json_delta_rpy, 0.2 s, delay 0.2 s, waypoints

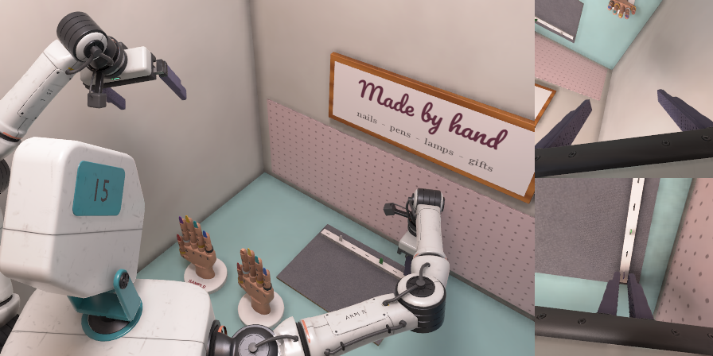R 456 -592 863, 0 0 -100, 82 -58 0, 16. L 495 15 1379, 56 -10 -82, -5 99 -15, 128. Base. Camera -338 -342 1930, 73 11 -68, 9 -99 -6

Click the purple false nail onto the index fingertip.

{"right": {"position": {"x": 0.1, "y": 0.3, "z": -18.7}, "rotation": {"roll": -0.2, "pitch": 0.1, "yaw": -0.5}}, "left": {"position": {"x": 0.2, "y": 0.6, "z": -0.1}}, "base": {"forward": -0.2, "left": 0.1, "turn_left": 0.0}}
